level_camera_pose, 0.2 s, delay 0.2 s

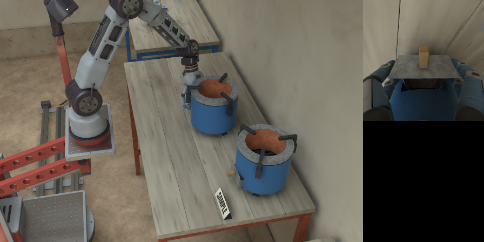R 72 1155 1574, 20 93 -30, 84 -1 54, 109, tips 18 -62 147, 18 62 147, -18 63 147, -18 -62 147. Base. Camera 1205, 0 63 78, 100 1 0
R518789644520593470584499554109t500500500i500500500m500500500r500500500 B500500500

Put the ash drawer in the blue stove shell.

R514788651517595473585500553109
